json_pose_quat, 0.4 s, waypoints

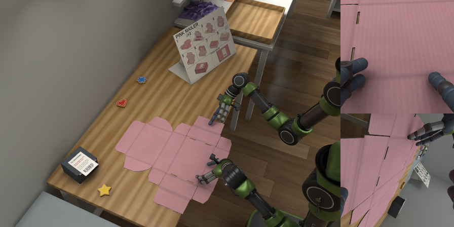R 546 -215 858, 12 92 -38, -41 39 83, 126, tips 0 -74 145, 12 74 147, -12 74 147. L 500 45 801, 69 -5 -73, -13 -99 -6, 80, tips 0 50 146, 12 -46 147, -12 -49 146. Base. Camera 291 892 2156, 27 -61 -75, -91 -41 0
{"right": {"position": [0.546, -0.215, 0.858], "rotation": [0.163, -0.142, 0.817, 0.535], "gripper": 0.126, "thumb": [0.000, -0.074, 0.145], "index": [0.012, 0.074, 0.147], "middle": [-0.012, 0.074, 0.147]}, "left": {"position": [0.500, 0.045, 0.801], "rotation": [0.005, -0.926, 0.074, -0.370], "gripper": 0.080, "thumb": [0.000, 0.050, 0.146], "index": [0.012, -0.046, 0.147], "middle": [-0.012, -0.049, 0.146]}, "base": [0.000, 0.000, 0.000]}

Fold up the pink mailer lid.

{"right": {"position": [0.564, -0.216, 0.866], "rotation": [0.140, -0.130, 0.818, 0.542], "thumb": [0.000, -0.091, 0.137]}, "left": {"position": [0.520, 0.043, 0.810], "rotation": [0.008, -0.931, 0.063, -0.359], "gripper": 0.071, "thumb": [0.000, 0.045, 0.146], "index": [0.012, -0.044, 0.147], "middle": [-0.012, -0.045, 0.147]}}
